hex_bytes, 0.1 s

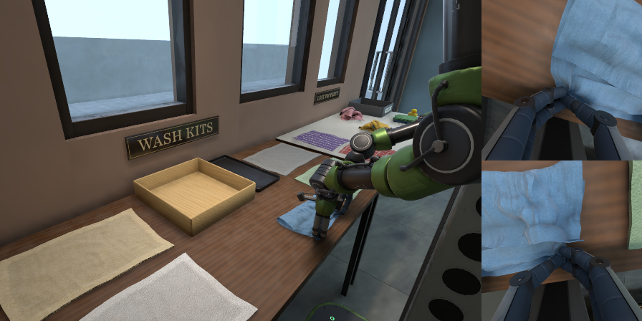R 368 528 787, -1 100 0, 73 1 68, 0, tips 0 -6 145, 12 5 147, -12 4 147. L 266 529 660, 0 100 0, 45 0 90, 0, tips 0 7 144, 12 -2 145, -12 0 145. Base. Camera 546, 2 41 91, 100 -4 0

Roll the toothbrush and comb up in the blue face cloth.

7FD8007DD800800800FFF8008008008008008008008008008007FF7D97FF80080EFFF800800800800800800800800800800800800
